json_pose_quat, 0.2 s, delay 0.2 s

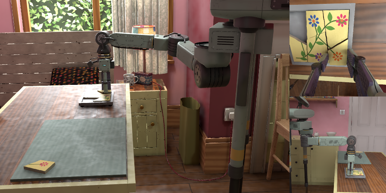R 779 -225 808, -3 6 -100, 39 -92 -7, 46. Base. Camera 37 1240 1279, 33 -90 -30, -94 -34 -1
{"arm": {"position": [0.779, -0.225, 0.808], "rotation": [0.034, -0.979, -0.201, 0.010], "gripper": 0.046}, "base": [0.000, 0.000, 0.000]}

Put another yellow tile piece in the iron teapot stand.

{"arm": {"position": [0.779, -0.224, 0.803], "gripper": 0.041}}
